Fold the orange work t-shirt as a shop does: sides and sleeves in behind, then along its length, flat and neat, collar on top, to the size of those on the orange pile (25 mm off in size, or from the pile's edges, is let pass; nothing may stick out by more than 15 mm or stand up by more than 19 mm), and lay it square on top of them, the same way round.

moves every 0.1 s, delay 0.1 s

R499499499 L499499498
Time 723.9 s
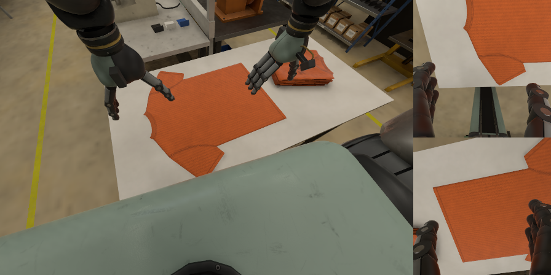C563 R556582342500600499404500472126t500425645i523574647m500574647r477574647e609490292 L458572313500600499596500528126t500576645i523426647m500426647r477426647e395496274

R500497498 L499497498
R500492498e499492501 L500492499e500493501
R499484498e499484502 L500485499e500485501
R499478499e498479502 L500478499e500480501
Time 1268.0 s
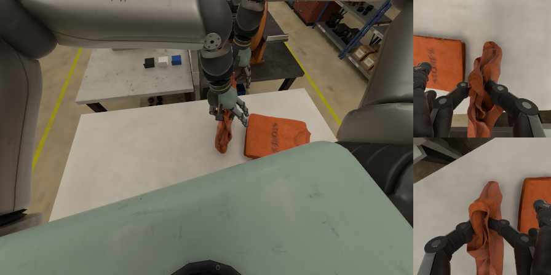C564 R529607374494600505597507479005t500488645i523579645m500511646r477578645e591517328 L518607324520598495404520521003t500512646i523422645m500491647r477423645e435521304

B495491500
B488479500
B482466500
B476456499
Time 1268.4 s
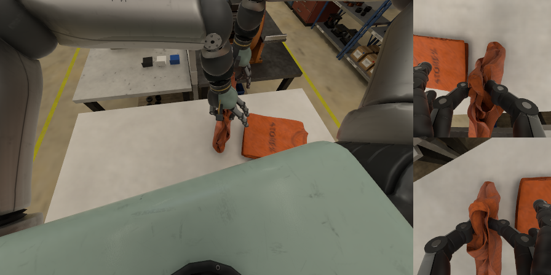C564 R530607374495600504598506479005t500488645i523579645m500511646r477578645e593517327 L519607323520598495405521521003t500512646i523422645m500491647r477423645e436521304

B472450498
L503499499 B471447499
B472447499
B474452499
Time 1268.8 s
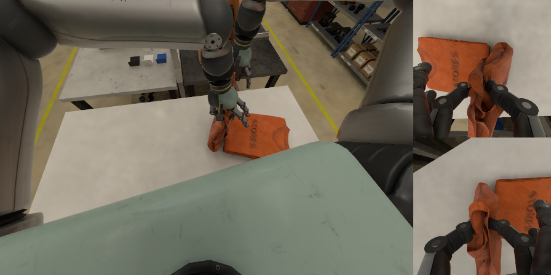C563 R529607374493600505597508479005t500488645i523579645m500511646r477578645e587517328 L518607324519598495404520521003t500512646i523422645m500491647r477423645e431521305

B478461499
B484470499
R495498498 B491482500
hold
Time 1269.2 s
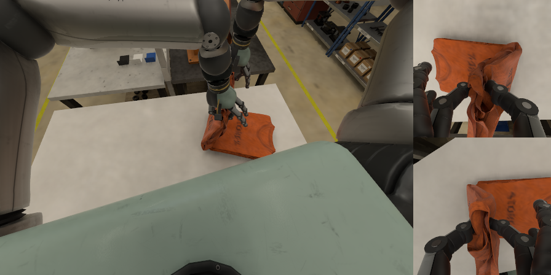C563 R528607375493600505597508479005t500488645i523579645m500511646r477578645e589517328 L517607324519598495404520521003t500512646i523422645m500491647r477423645e432521304

hold
hold
hold
hold
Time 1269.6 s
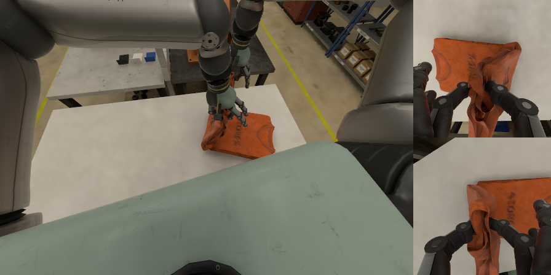C564 R529607374494600505598507479005t500488645i523579645m500511646r477578645e592517327 L518607324520598495404521521003t500512646i523422645m500491647r477423645e436521303

hold
hold
hold
hold
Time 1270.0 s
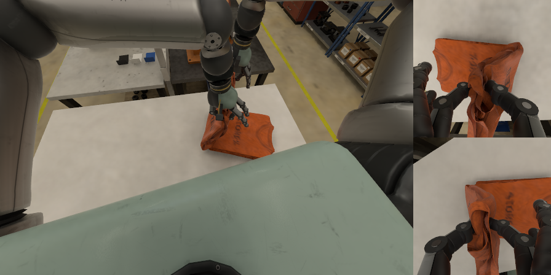C563 R529607374493600505597507479005t500488645i523579645m500511646r477578645e591517328 L518607324519598495404520521003t500512646i523422645m500491647r477423645e434521304

hold
hold
hold
hold
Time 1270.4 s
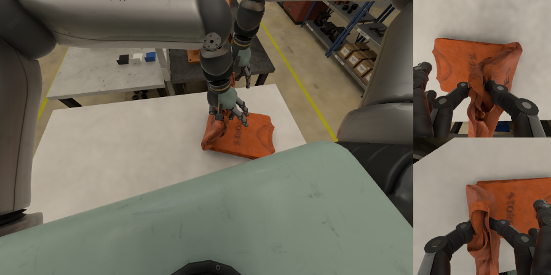C564 R529607374494600505598507479005t500488645i523579645m500511646r477578645e592517327 L518607324520598495404520521003t500512646i523422645m500491647r477423645e435521304

R499499498 L499499498
R495499499 L496499499 B500498498
R492499499500499500500 L493499499500499500500 B499497497
R490499499 L491499498 B499496495
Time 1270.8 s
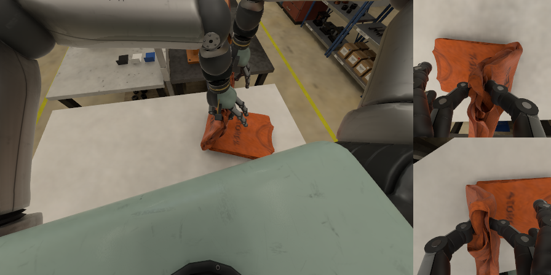C564 R528607375494600505598507479005t500488645i523579645m500511646r477578645e591517328 L517607324520598495404520520003t500512646i523422645m500491647r477423645e434521304

R488498498500499500500 L490499497500499500500 B499494494
R485498498500498500500 L488499497500498500500 B499493493
R483499498 L486499498500498500500 B499492492
R480499498500498500500 L483499498500498500500 B499491490
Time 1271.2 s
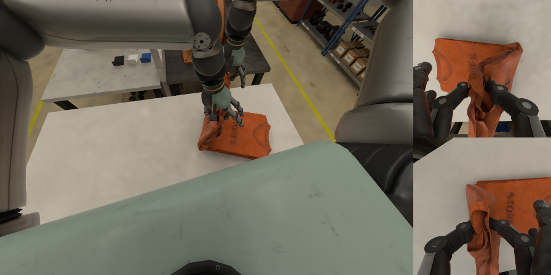C564 R522607374494600504598507481005t500488645i523579645m500511646r477578645e585517330 L512607323520598496404520518003t500512646i523422645m500491647r477423645e429522303

R477498498 L481499498500498500500 B499489489
R475499498501498500500 L478499497500498500500 B498488487
R474499497501497501500 L478499496500497500500 B498488487
R472499496500497501500 L477499495500497500500 B498487486
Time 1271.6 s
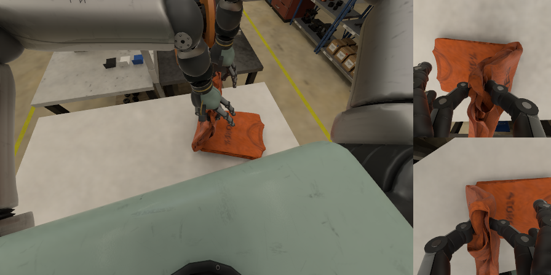C564 R512607374493600505599507485005t500488645i523579645m500511646r477578645e578517332 L503607323520598496403521515003t500512646i523422645m500491647r477423645e420522301

R469498496500497500500 L475499495500497500500 B498485485
R468498496500497500500 L473499496500497501500 B497485484
R468499496500496500500 L473499496500497501500e477497490 B497485484
R468499495500496500500 L474499494500497500500 B498485484
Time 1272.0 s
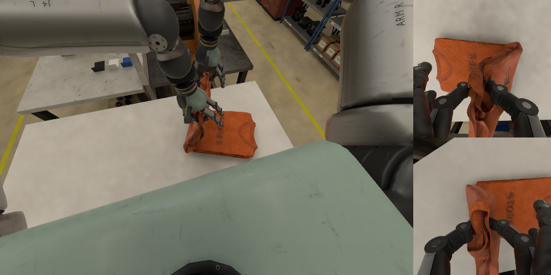C564 R498607373493600504599507490005t500488645i523579645m500511646r477578645e566516335 L492607322520598497403520510003t500512646i523422645m500491647r477423645e410522298

R465498494500497500500 L472499493500497500500 B498483483
R465499494500497500500 L471499494500496500500 B497483482
R466499494501496500500e466499499 L471499494500496500500 B497483482
R467499493501497501500e467499498 L473499493500497500500 B498484483
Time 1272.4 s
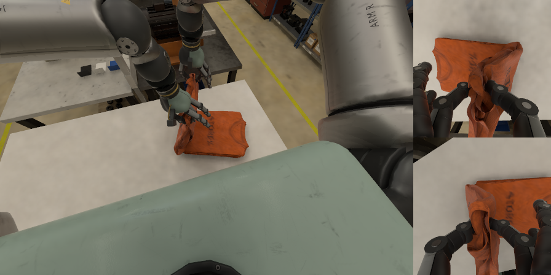C564 R485607372493600503600507494005t500488645i523579645m500511646r477578645e554517336 L482607320520598499402520506003t500512646i523422645m500491647r477423645e401522293

R465498492500497501500 L472499493500497500500 B498483482
R466499493500496500500 L472499493500497501500 B497484482
R469499493500496500500 L474500493500497501500 B497484483
R469499492500497500500 L474499492500496500500 B497484484
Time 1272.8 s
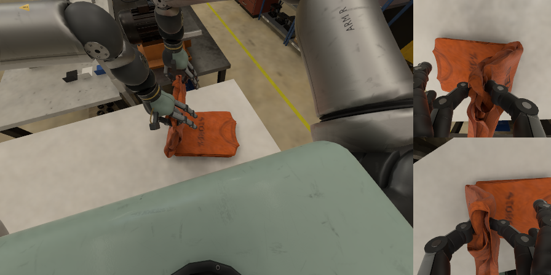C564 R470607369493600503600507500005t500488645i523579645m500511646r477578645e541517334 L470607317520598500402520501003t500512646i523422645m500491647r477423645e390523286

R471499492500497501500 L476499492500497500500 B498485485
R472499491501497501500 L478499492500497500500e483500483 B498486485
R473499492501497500500 L479499493500497501500 B498487486
R476499493500498500500 L480499493500497501500 B498487487
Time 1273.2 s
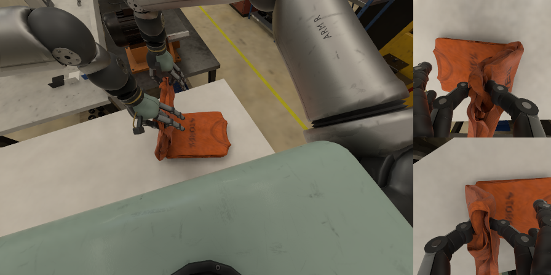C564 R457607367493600503600507504005t500488645i523579645m500511646r477578645e529518332 L459607315520598501402521496003t500512646i523422645m500491647r477423645e381524278

R478499492500498500500 L481499492499498500500 B498488487
R480499493500497500500 L483499493500498500500 B498489488
R482499494 L486499494500498500500 B499491490
R484499494500498501500 L488499494500498500500 B499491491
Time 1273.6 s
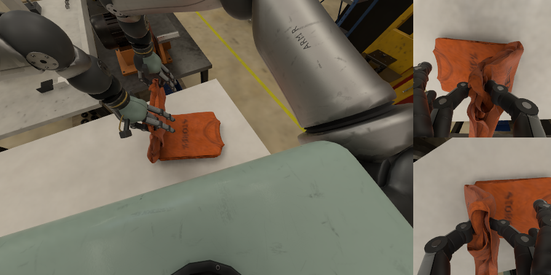C563 R446607364493600502599507508005t500488645i523579645m500511646r477578645e516520327 L450607312520598501402520493003t500512646i523422645m500491647r477423645e375525271

R487499494 L489500495 B499492492
R491499496 L492499496500499501500 B499494494
R493498496501499500500 L495499497 B499496495
R495499497 L496499497500499500500 B499497496
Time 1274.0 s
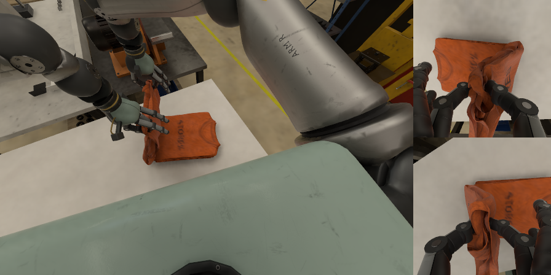C563 R441607363492600502599507509005t500488645i523579645m500511646r477578645e512521324 L446607311520598502402520491003t500512646i523422645m500491647r477423645e373526267

R497499497 L497499497 B500498498
hold
hold
hold
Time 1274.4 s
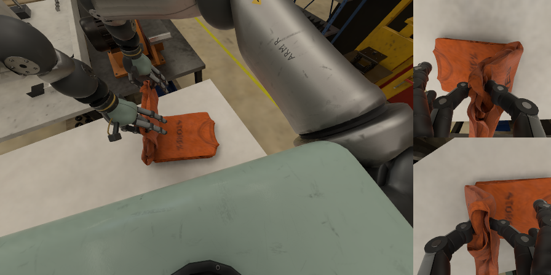C563 R440607362493600503599507510005t500488645i523579645m500511646r477578645e511521323 L445607310520598502403520490003t500512646i523422645m500491647r477423645e372526266

hold
hold
hold
hold
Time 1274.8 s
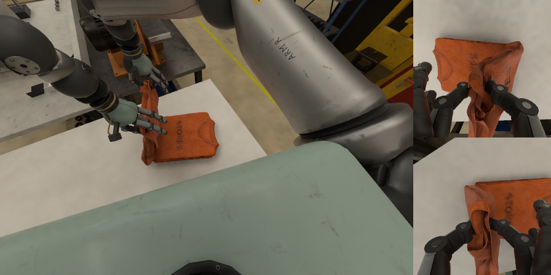C563 R440607362493600503599507510005t500488645i523579645m500511646r477578645e511521323 L445607310520598502403520490003t500512646i523422645m500491647r477423645e372526266

hold
R507502500 L507502500500500501500
R513504500 L513504500e509494511
R517505501500500501500 L517505501500500502500e513488514
R518506501 L518505502500499503500
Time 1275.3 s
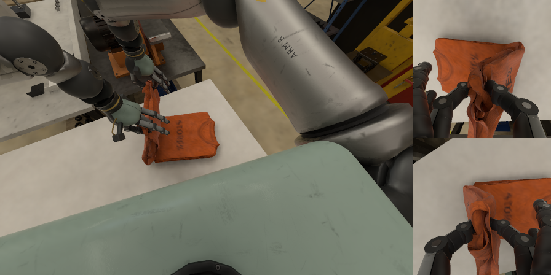C563 R442608363493600503599507510005t500488645i523579645m500511646r477578645e514521325 L447608310520598502402520490003t500512646i523422645m500491647r477423645e374525269

R518507500500499501500 L518507501500499503500
R517507500 L518508500500500502500
R518508501500499501500 L518509500500500502500
R519509501 L519509501500499503500
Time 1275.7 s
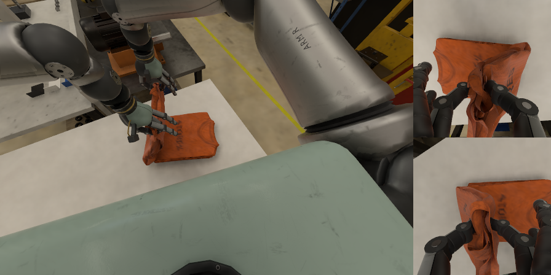C563 R449611363491600503599508511005t500488645i523579645m500511646r477578645e521521329 L454611311516599502402516490003t500513646i523422645m500491647r477423645e380523276

R520510501499500502500 L520510502500499503500
R520511501 L520511501500500503500
R520512501 L520512501500500503500
R519513501500499501500 L520512501500500503500e523502519
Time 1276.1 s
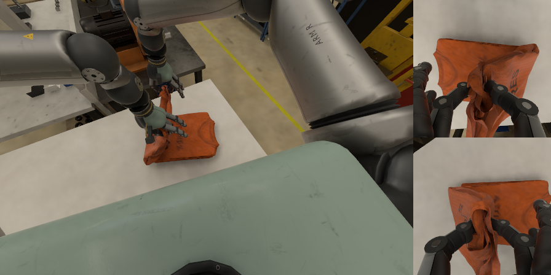C563 R457616364489599502599510511005t500488645i523579645m500511646r477578645e531523334 L462616312511599501401511489003t500513646i523422645m500491647r477423645e389525285

R519514501 L519514501500500503500
R519514502500500501500 L519514501500500503500
R519515501 L519515500499500503500
R518516501500500501500 L518516501500500503500
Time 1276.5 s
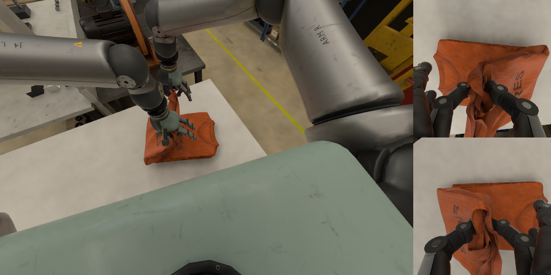C563 R464622365488599502599511512005t500488645i523579645m500511646r477578645e539526337 L470622313506600501401507489003t500513646i523422645m500491647r477423645e399526293

R517516501500500502500 L518517501500500503500
R517516501 L517517500500500503500
R516516501500500501500 L516516500500500503500
R515516501 L515516500500500503500e525508511
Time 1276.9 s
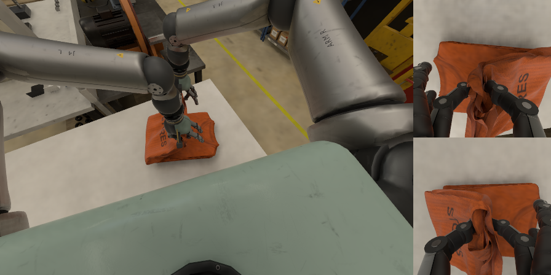C564 R472631365486599502598513512005t500488645i523579645m500511646r477578645e548531339 L478631314501600500401501489003t500513646i523422645m500492647r477423645e412532301

R513516500 L515516500500500502500e525502509
R513515500 L513515500500500502500e525498507
R512514500 L512514500500500502500e523500506
R511514501 L512514500500500502500e520506506
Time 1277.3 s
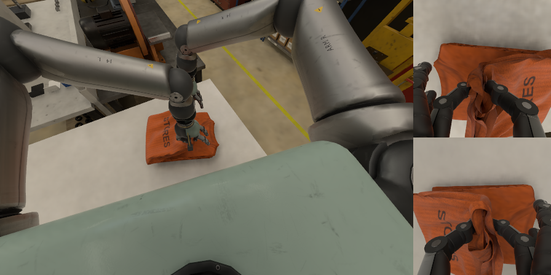C564 R478638366486599502598514512005t500488645i523579645m500511646r477578645e552534340 L484638314497600500401497489003t500513646i523422645m500492647r477423645e424532304

R510514500 L510514500500500502500e517512506
R509513500 L509514500500500502500e515512505
R508512500 L508513500
R507510500 L507510499500500501500
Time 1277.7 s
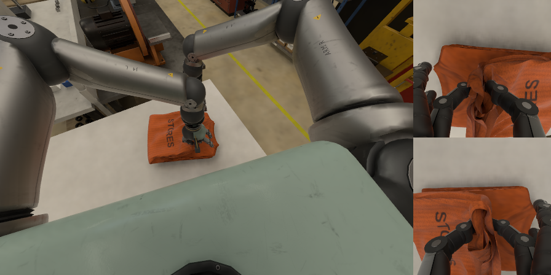C564 R482645367486599502598514512005t500488645i523579645m500511646r477578645e554538340 L488645315494600499401494489003t500513646i523422645m500492647r477423645e431537307

R504505499 L504505499
hold
hold
hold
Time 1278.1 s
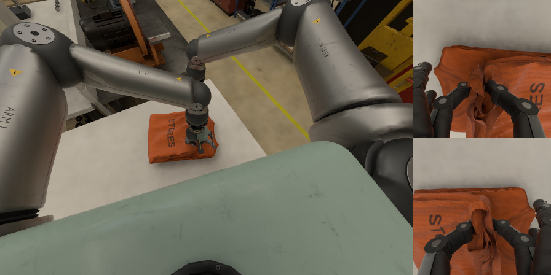C564 R484647367486599502598514512005t500488645i523579645m500511646r477578645e555539340 L489647315493600499401493489003t500513646i523422645m500492647r477423645e432538307

hold
hold
hold
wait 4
R501502499 L501503499
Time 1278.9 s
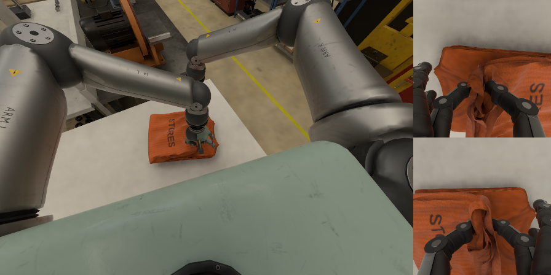C564 R484647367486599502598514512005t500488645i523579645m500511646r477578645e555539341 L489647315493600499401493489003t500513646i523422645m500492647r477423645e432538307

R502506499500500499500 L502506499
R503509499500500498500 L503509499
R503510499501500497500 L503510499501500499500
R504511500501500497500 L503511499
